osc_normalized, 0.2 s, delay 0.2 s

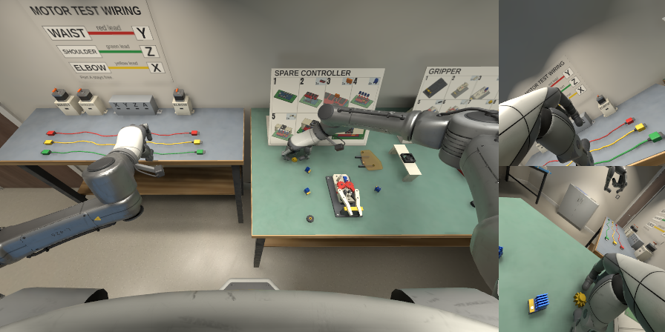R 630 -184 854, -1 5 -100, -2 100 5, 21, tips 16 25 122, 17 77 124, 7 47 80, -11 43 71. L 544 308 1042, 49 9 -87, -85 -16 -50, 12, tips 16 -31 122, 18 -72 123, 6 -47 80, -11 -44 71. Base. Head 0 55. Camera 127 1 1530, 57 0 -82, 0 -100 0

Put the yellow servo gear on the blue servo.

[0.001, -0.001, 0.003, -0.003, -0.012, 0.001, 0.74, 0.006, 0.019, 0.000, 0.006, -0.019, 0.000, 0.000, 0.000, 0.000, 0.000, 0.000, 0.000, 0.000, 0.000, 0.000, 0.000, 0.000, 0.000, 0.77, 0.000, 0.000, 0.000, 0.000, 0.000, 0.000, 0.000, 0.000, 0.000, 0.000, 0.000, 0.000, 0.000, 0.000, 0.000, 0.000, 0.000]
